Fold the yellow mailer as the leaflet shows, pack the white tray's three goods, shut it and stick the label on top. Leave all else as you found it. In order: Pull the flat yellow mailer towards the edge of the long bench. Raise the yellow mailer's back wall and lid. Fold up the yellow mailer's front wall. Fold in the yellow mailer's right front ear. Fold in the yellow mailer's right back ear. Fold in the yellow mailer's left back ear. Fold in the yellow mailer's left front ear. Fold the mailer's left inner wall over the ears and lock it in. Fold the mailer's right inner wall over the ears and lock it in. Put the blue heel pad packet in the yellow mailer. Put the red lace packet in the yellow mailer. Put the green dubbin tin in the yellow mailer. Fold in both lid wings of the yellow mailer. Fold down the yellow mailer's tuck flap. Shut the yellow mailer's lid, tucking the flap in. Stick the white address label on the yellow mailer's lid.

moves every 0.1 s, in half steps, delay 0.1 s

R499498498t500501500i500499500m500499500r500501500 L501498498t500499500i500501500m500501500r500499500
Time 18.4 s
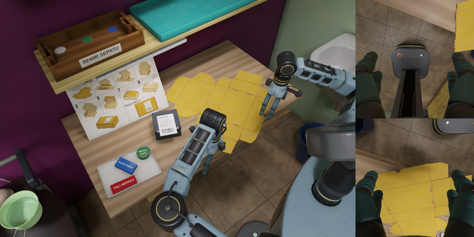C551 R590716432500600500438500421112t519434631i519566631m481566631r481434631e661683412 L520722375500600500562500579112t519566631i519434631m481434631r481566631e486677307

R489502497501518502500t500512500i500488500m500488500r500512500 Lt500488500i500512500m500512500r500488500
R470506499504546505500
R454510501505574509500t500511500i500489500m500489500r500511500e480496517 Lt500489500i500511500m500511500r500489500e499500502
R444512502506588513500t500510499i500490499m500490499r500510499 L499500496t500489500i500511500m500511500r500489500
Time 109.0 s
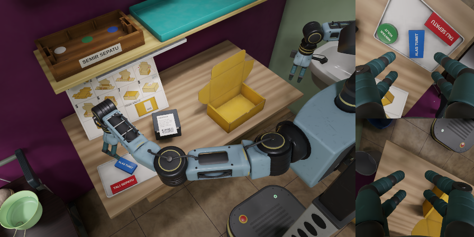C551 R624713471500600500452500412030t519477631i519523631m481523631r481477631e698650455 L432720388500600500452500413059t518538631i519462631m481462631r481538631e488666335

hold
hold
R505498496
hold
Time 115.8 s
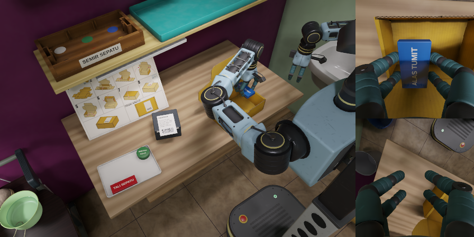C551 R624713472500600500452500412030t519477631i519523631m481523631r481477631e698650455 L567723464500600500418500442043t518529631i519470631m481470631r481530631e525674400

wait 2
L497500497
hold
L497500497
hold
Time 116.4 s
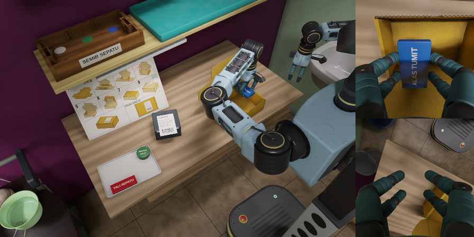C551 R624713472500600500452500412030t519477631i519523631m481523631r481477631e698650455 L566723464500600500418500442043t518529631i519470631m481470631r481530631e525674400

hold
L499530496e502508499
L499562496e503520497
L498592494
L496604495
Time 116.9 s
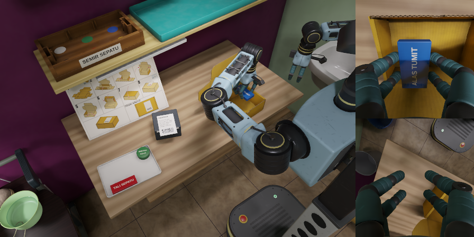C551 R624713472500600500452500412030t519477631i519523631m481523631r481477631e698650455 L566731464500600500418500442043t518529631i519470631m481470631r481530631e525676399

L499606496
L499602496
L501582496
L499560496t500498500i500504499m500504499r500497499
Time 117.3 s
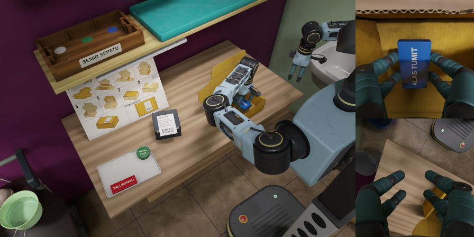C551 R624713472500600500452500412030t519477631i519523631m481523631r481477631e698650455 L566746464500600500418500442043t518529631i519470631m481470631r481530631e527682398

L499534496t500499500i500501500m500501500r500499500
Lt500501500i500499500m500499500r500501500
Lt500503500i500497500m500497500r500503500
Lt500505500i500495500m500495500r500505500
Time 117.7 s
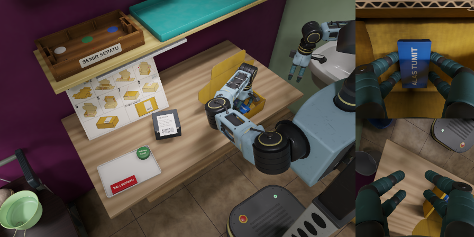C551 R624713472500600500452500412030t519477631i519523631m481523631r481477631e698650455 L566752463500600500418500442046t518531631i519468631m481469631r481531631e528686397

Lt500506500i500494500m500494500r500506500
Li500496500m500496500r500504500
Li500498500
hold
hold
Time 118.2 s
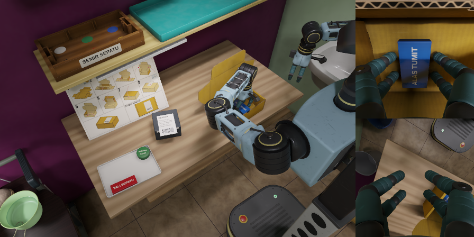C551 R624713472500600500452500412030t519477631i519523631m481523631r481477631e698650455 L566752463500600500418500442057t518536631i519464631m481464631r481536631e528686397

L499468498500494500500
L499432498500488500500
L499388498500478500500e481454508
L496364493500472500500i500501500m500501500r500499500e478444509
L483358478500466500500t500496500i500506500m500506500r500494500e465442500
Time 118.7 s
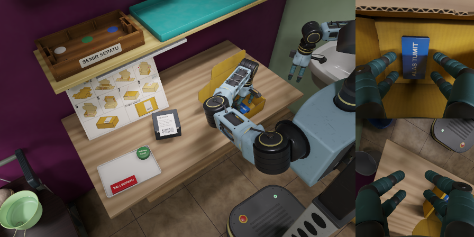C551 R624713472500600500452500412030t519477631i519523631m481523631r481477631e698650455 L566744464500600500422500438057t518537631i519464631m481464631r481536631e526682398

L463372459500464500500i500504500m500503500r500497500
L435406432500462500500t500496500i500505500m500505500r500495500
L413440407498462501500t500499500i500501500m500501500r500499500
L394472390498464501500r500501500
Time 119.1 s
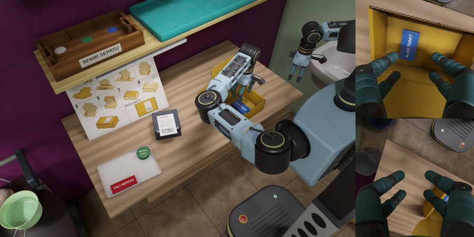C551 R624713472500600500452500412030t519477631i519523631m481523631r481477631e698650455 L562723459500600501435501424049t518533631i519467631m481467631r481533631e518675395

L385488382498466499500i500499500m500499500r500501500
L379498382498466499500
L376500387498466501500e416496369
L371502393496466501500
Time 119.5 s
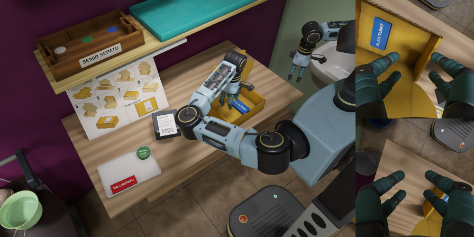C551 R624713472500600500452500412030t519477631i519523631m481523631r481477631e698650455 L541719439501600501454502411049t518533631i519468631m481468631r481532631e498676372

L367502398496466501500
L362502402496466501500
L360504404498466501500
L360504404498466501500
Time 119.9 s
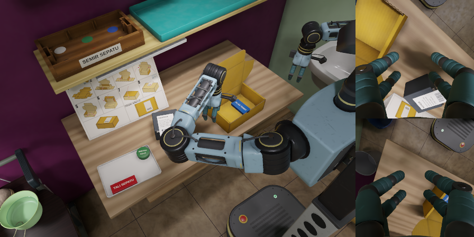C551 R624713472500600500452500412030t519477631i519523631m481523631r481477631e698650455 L520719423500600501471501404049t518533631i519467631m481468631r481532631e489673350

L360504404498466501500
L360502404498466501500
L361500406498466501500
L361500406498466501500
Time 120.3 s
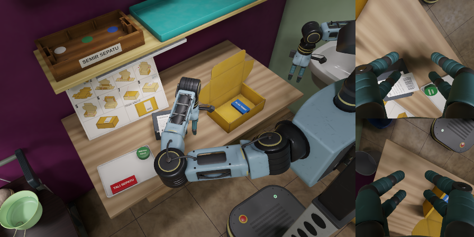C551 R624713472500600500452500412030t519477631i519523631m481523631r481477631e698650455 L500720410500600500487501401049t518533631i519467631m481467631r481532631e488670334

L361500408499466502500
L363502408499466502500
L363502408501466502500
L363502408501466502500
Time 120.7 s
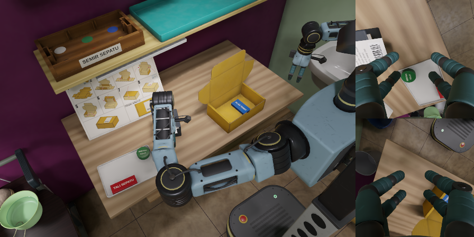C551 R624713472500600500452500412030t519477631i519523631m481523631r481477631e698650455 L478720395501600500506500400049t518533631i519467631m481467631r481532631e491665319

L363500408501466502500
L361500408499468502500
L364502410498468501500
L371502414498468501500
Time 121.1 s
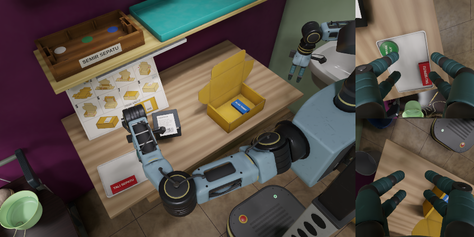C551 R624713472500600500452500412030t519477631i519523631m481523631r481477631e698650455 L452720378501600500527500404049t518533631i519467631m481467631r481532631e493662313

L384508422499470502500
L411528439499478502500
L439550458499484502500
L468566478
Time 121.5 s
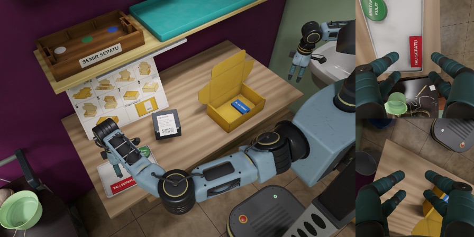C551 R624713472500600500452500412030t519477631i519523631m481523631r481477631e698650455 L434723366501600500542500409049t518533631i519467631m481467631r481532631e492664317

L486568490
L498548499
L502526499
hold
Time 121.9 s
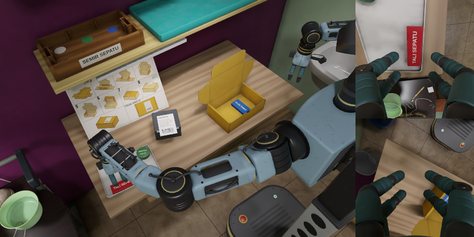C551 R624713472500600500452500412030t519477631i519523631m481523631r481477631e698650455 L431733364501600500544499410049t518533631i519467631m481467631r481532631e491667319

hold
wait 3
L504498501
hold
L504498501
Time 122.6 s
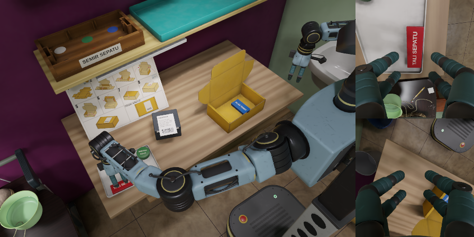C551 R624713472500600500452500412030t519477631i519523631m481523631r481477631e698650455 L431733364500600500544500410049t518533631i519467631m481467631r481532631e491667319

L504498501
hold
hold
hold
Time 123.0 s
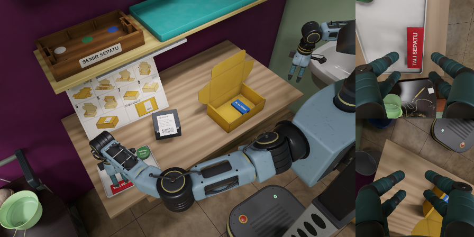C551 R624713472500600500452500412030t519477631i519523631m481523631r481477631e698650455 L431733365500600500544500410049t518533631i519467631m481467631r481532631e491667318

L504526499m500499500r500501500
L504554501501502502500
L504578501
L504582501
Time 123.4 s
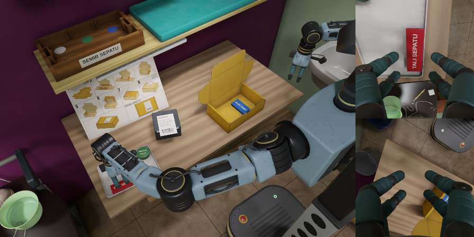C551 R624713472500600500452500412030t519477631i519523631m481523631r481477631e698650455 L432740365500600500544500410049t518533631i519467631m481467631r481533631e491668319

L502570501500502500500
L501550504
L497528511
L493512519
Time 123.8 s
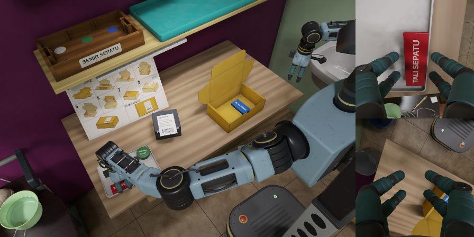C551 R624713472500600500452500412030t519477631i519523631m481523631r481477631e698650455 L432750365500600500543500410049t518533631i519467631m481467631r481533631e491672322

L491502524
L491498524
L493504519
L495508512t500495500i500505500m500505500r500495500
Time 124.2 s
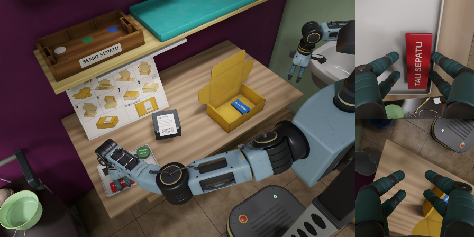C551 R624713472500600500452500412030t519477631i519523631m481523631r481477631e698650455 L430751369500600500543500410049t518533631i519467631m481467631r481533631e490674326

Lt500499500
Li500505500m500505500
Lt500502500i500506500m500505500r500495500
Li500506500m500505500r500500501
